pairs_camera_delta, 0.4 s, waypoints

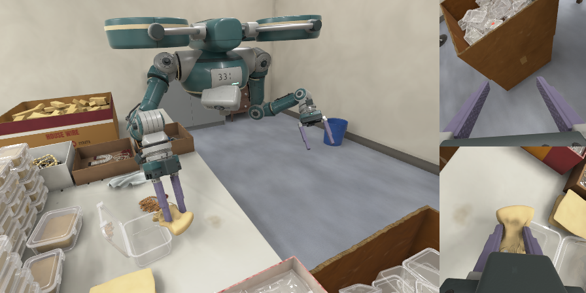R -110 163 564, 26 97 5, -66 21 -72, 33. L 397 -10 905, 16 92 -37, -96 23 14, 80. Camera 471, -4 -90 -42

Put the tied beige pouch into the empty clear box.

R: position x=-55 y=+2 z=-14 rotation rx=+0.7 ry=+15.4 rz=+7.6 grip=+1 | L: position x=+0 y=+0 z=+0
